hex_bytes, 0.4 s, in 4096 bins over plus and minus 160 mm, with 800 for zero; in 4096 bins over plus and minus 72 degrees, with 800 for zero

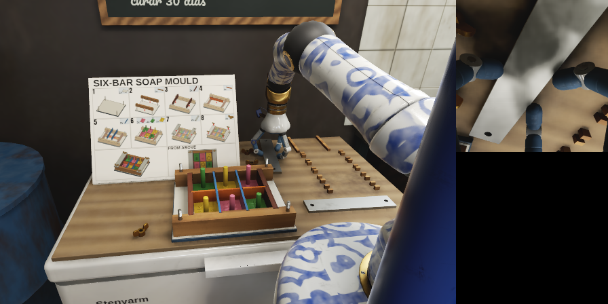R 151 464 879, 0 100 0, 100 0 0, 49, tips 0 -39 138, 23 17 132, -25 17 134. Base. Camera 1336, 0 46 89, 100 -1 0

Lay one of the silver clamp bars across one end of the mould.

7DF89666B800800800C3680080080080C7EF7FF7F57EF803800800800
